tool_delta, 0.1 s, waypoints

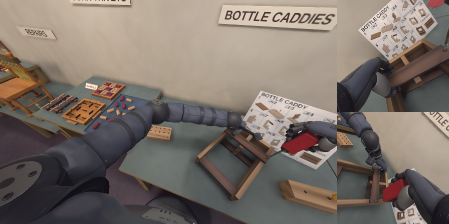R 458 370 194, 0 99 11, -22 -11 97, 32, tips -5 22 121, 23 65 124, 5 73 125, -12 74 122, -27 68 109. L 373 546 338, 11 99 -3, -79 7 -60, 40, tips 15 -18 124, 21 -73 125, 4 -73 125, -13 -74 122, -27 -69 109. Base. Head 20 47. Camera 673, 0 73 68, 100 0 0

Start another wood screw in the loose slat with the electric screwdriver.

R500501499501500500485t513534491i497484495m501488496r501497499l500500500 L500499500500500498486t502481496i499511498m500506499r501504499l500499500 B500500500 E499500
